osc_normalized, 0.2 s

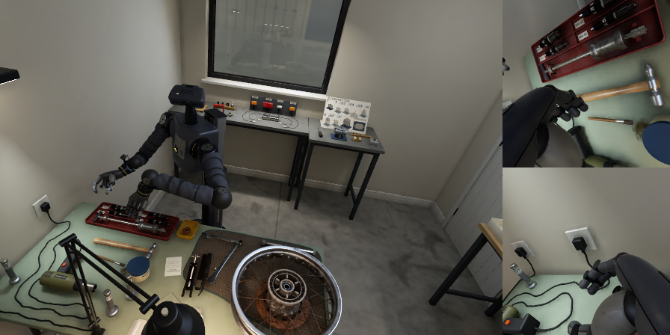R 548 -23 202, 61 61 -50, 71 -71 0, 43, tips 15 17 124, 23 76 125, 6 76 125, -10 40 66, -22 39 59. L 481 295 233, 55 36 -76, 15 85 51, 83, tips 15 2 125, 21 -96 125, 4 -96 125, -12 -96 122, -28 -96 106. Base. Camera 725 1283 1157, -57 -62 -54, -78 62 11

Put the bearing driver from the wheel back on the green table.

[0.000, 0.000, 0.000, 0.000, 0.000, 0.000, 0.10, 0.000, 0.000, 0.000, 0.000, 0.000, 0.000, 0.000, 0.000, 0.000, 0.000, 0.000, 0.000, 0.000, 0.000, 0.000, -0.023, 0.049, 0.126, 0.045, -0.216, 0.209, -0.73, 0.000, 0.000, 0.000, 0.000, 0.000, 0.000, 0.000, 0.000, 0.000, 0.000, 0.000, 0.000, 0.000, 0.000, 0.000, 0.000, 0.000, 0.000]
